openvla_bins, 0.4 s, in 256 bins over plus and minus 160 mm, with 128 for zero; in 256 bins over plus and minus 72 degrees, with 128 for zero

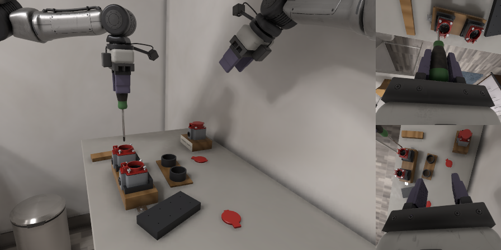R 120 -162 622, -51 55 66, 70 -19 69, 50. L -188 -105 660, -6 95 30, 44 29 -85, 29. Base. Camera 372, 4 -95 -30

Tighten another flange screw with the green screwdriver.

128 128 128 128 128 128 135 137 127 132 131 43 101 0 128 128 128
